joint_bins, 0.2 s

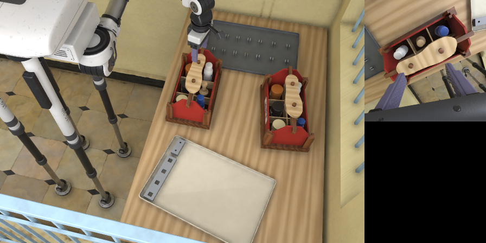R joints -90 107 69 120 64 97 -21, 581 157 294, 1 -2 -100, -25 -97 2, 70. Torso joints 610. Base. Camera 725 -746 1279, -12 51 -85, 97 23 0

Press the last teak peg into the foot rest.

done
